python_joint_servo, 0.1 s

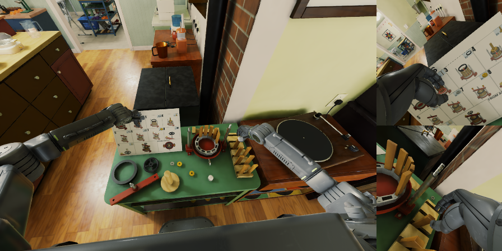R joints 12 48 -27 95 29 -51 32, 514 -337 153, 0 0 -100, 100 -5 0, 24, tips 13 21 104, 20 58 105, 5 58 105, -8 34 55, -18 33 50. L joints 63 43 -83 87 39 -53 63, 612 208 227, 1 -5 -100, -100 -6 -1, 20, tips 12 -23 105, 20 -55 106, 5 -56 105, -8 -33 56, -18 -33 50. Torso joints 864. Base. Head -6 52. Camera 129 -8 787, 62 -6 -78, -10 -99 0
right.servo_j([0.202, 0.846, -0.479, 1.658, 0.512, -0.892, 0.564])
right.gripper.move(0.024)
right.move_thumb(0.013, 0.021, 0.104)
right.move_index(0.020, 0.058, 0.105)
right.move_middle(0.005, 0.058, 0.105)
right.move_ring(-0.008, 0.034, 0.055)
right.move_little(-0.018, 0.033, 0.050)
left.servo_j([1.097, 0.758, -1.444, 1.511, 0.678, -0.921, 1.093])
left.gripper.move(0.020)
left.move_thumb(0.012, -0.023, 0.105)
left.move_index(0.020, -0.055, 0.106)
left.move_middle(0.005, -0.056, 0.105)
left.move_ring(-0.008, -0.033, 0.056)
left.move_little(-0.018, -0.033, 0.050)
torso.move(0.864)
base.move(0.000, 0.000, 0.000)
head.move(-0.101, 0.900)

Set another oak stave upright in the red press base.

right.servo_j([0.199, 0.827, -0.483, 1.630, 0.494, -0.875, 0.567])
left.move_thumb(0.013, -0.023, 0.105)
left.move_index(0.020, -0.054, 0.106)
left.move_little(-0.017, -0.033, 0.050)
